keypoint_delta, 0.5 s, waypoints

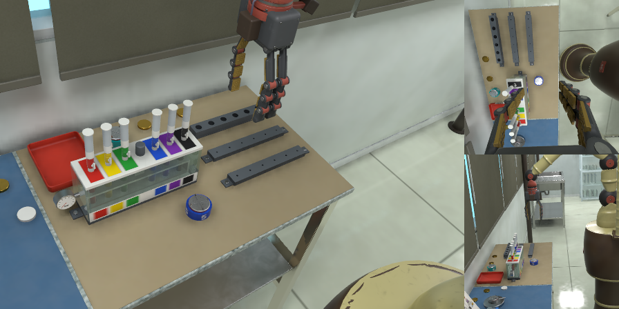R 109 462 635, 1 100 0, 58 0 -82, 80. Camera 782, 11 69 71, 99 -16 0

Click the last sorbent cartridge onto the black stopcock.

done
